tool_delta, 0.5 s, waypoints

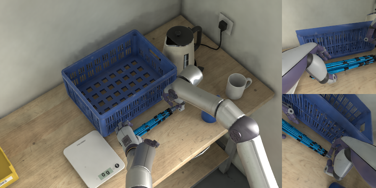R 121 1412 931, 19 95 -24, -58 31 76, 0, tips 17 36 113, 24 66 114, 6 36 98, -11 31 88. L -49 1452 834, 22 81 54, 65 29 -70, 61, tips 17 -12 137, 26 -90 138, 6 -90 138, -15 -91 134. Camera 1489, -1 81 58, 100 2 0

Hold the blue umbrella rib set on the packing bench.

R500500500500500500501t500500500i500500501m500500500r500499500 L500500500500500500485t500493500i500508500m500508500r500508500
